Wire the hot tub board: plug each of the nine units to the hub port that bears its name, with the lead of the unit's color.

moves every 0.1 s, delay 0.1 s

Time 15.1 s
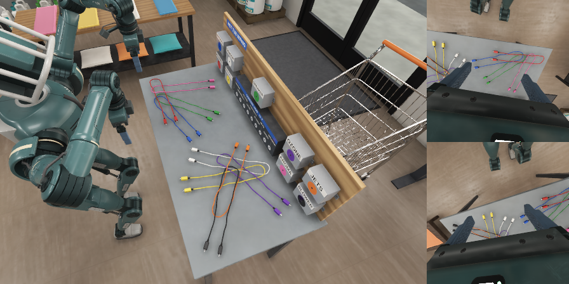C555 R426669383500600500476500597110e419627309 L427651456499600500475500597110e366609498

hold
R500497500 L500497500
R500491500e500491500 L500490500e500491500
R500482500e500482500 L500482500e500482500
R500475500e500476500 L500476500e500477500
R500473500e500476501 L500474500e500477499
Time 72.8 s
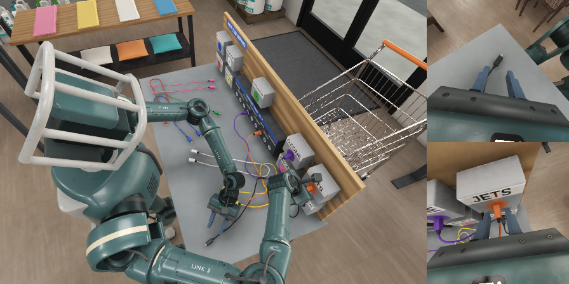C555 R585700338564573525535500406032e524639255 L503736314468577444414500550038e487672408

R459494465499485501500
R457501456499481501500e466506438
R459509450498478502500e456513433
R463513446498477502500e448518436
R468518446499478502500
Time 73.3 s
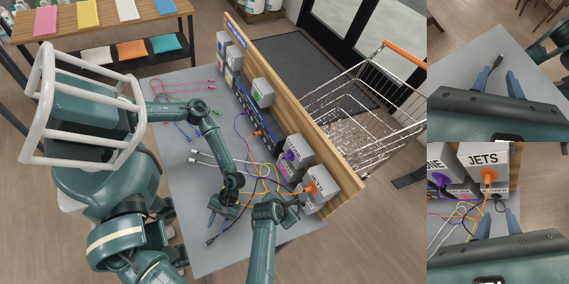C555 R564700318552575541562500421032e505643225 L503736314468577444414500550038e487672407

R471520446499479502500
R476520449499480501500
R480518454499482501500
R487514466499488501500
R492509480499493500500
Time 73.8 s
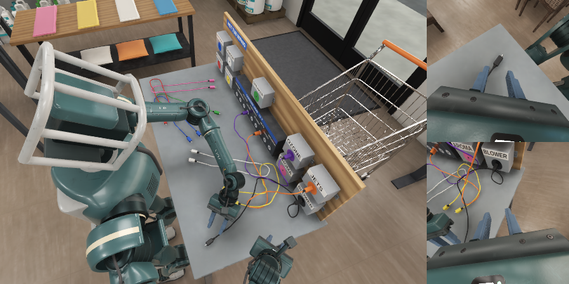C555 R552708295536576554583501444032e483654209 L503736314468577444414500550038e487672407

R497505491
R499502497499499500500
hold
hold
hold
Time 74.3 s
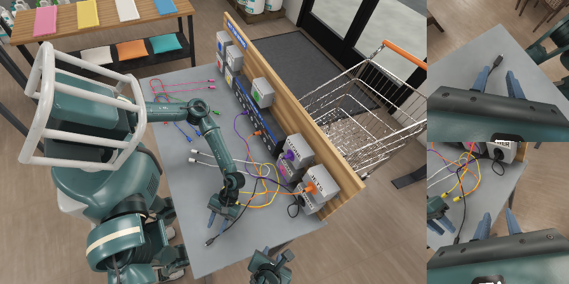C555 R550711289533576556586500449032e478657207 L503736314468577444414500550038e487672407

hold
R501500499
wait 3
L496506494
L492513487
L489520480
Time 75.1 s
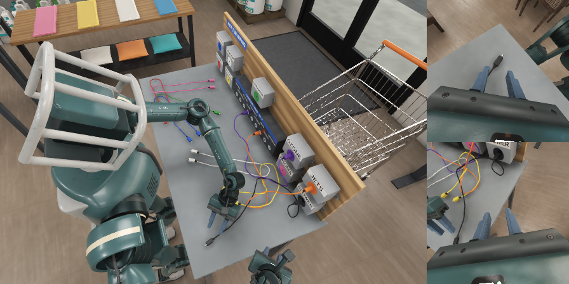C555 R550711289533577556586500449032e478657207 L502738312468577444414500550038e487673405

L489523479500499500500
L491519484
L496511492
L499504498
hold
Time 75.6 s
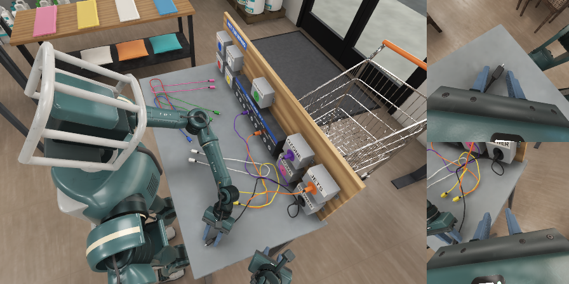C555 R550711289533577556586500449032e478657207 L498746305468577444413500550038e487678400

hold
hold
L499501500
L499502499
hold
L499501499500500500462
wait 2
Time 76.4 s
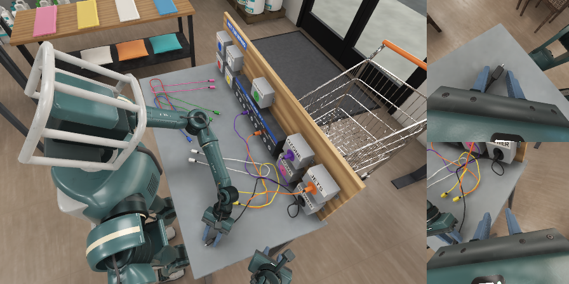C555 R550711289533577556586500449032e478657207 L498746305468577444413500550028e487678400

L501501499
hold
hold
L500500500
L500496500500498500500
L500488501500495500500e503487506
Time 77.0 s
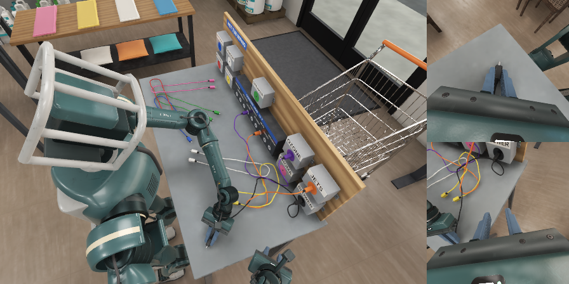C555 R550711289533577556586500449032e478657207 L498746304468577444413500549014e487678400

L501475503500489500500
L502465506500482500500
L504459511500474500500
L504458516500470500500
L504465519500473501500
